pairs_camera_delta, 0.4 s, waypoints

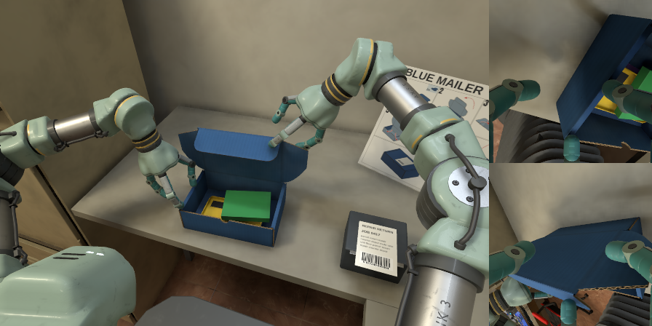R 92 -63 702, -54 48 69, 29 88 -38, 78, tips 0 -47 147, 41 24 147, -42 22 146. L -165 75 760, 31 77 56, 70 -58 41, 70, tips 0 43 146, 37 -21 146, -39 -21 145. Base. Camera 615, -5 -77 -64

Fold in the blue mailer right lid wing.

R: position x=+2 y=+19 z=+8 rotation rx=-2.1 ry=+1.6 rz=+3.7 grip=+1 thumb thumb_x=+0 thumb_y=+0 thumb_z=+0 index index_x=+0 index_y=+0 index_z=-1 middle middle_x=+2 middle_y=+3 middle_z=+1 | L: position x=+1 y=+13 z=+10 rotation rx=-0.3 ry=-1.3 rz=+1.5 grip=-1 thumb thumb_x=+0 thumb_y=+0 thumb_z=+1 index index_x=+0 index_y=+0 index_z=+0 middle middle_x=+2 middle_y=+0 middle_z=+2 | base forward=+0 left=+0 turn_left=+0.0
